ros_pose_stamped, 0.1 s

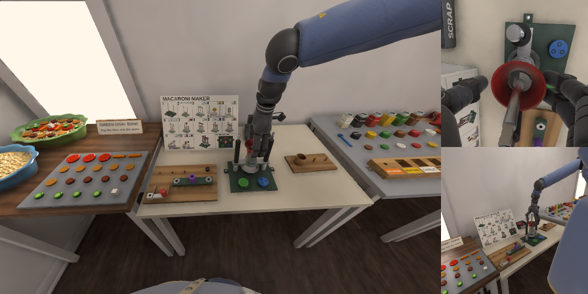R 630 -67 173, 14 5 -99, -97 -18 -14, 80, tips 0 -52 176, 15 51 178, -15 52 178. Head 8 42. Camera 138 7 587, 74 11 -67, 14 -99 0
pose: {position: {x: 0.6299, y: -0.0674, z: 0.1733}, orientation: {x: -0.769, y: 0.636, z: -0.038, w: 0.062}}
gripper: {position: 0.0805}
thumb: {thumb_x: 0.0000, thumb_y: -0.0519, thumb_z: 0.1765}
index: {index_x: 0.0152, index_y: 0.0507, index_z: 0.1779}
middle: {middle_x: -0.0152, middle_y: 0.0515, middle_z: 0.1779}
head: {pan: 0.139, tilt: 0.730}

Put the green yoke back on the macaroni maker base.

pose: {position: {x: 0.6299, y: -0.0673, z: 0.1733}, orientation: {x: -0.768, y: 0.636, z: -0.038, w: 0.062}}
gripper: {position: 0.0899}
thumb: {thumb_x: 0.0000, thumb_y: -0.0569, thumb_z: 0.1763}
index: {index_x: 0.0152, index_y: 0.0552, index_z: 0.1778}
middle: {middle_x: -0.0152, middle_y: 0.0552, middle_z: 0.1778}
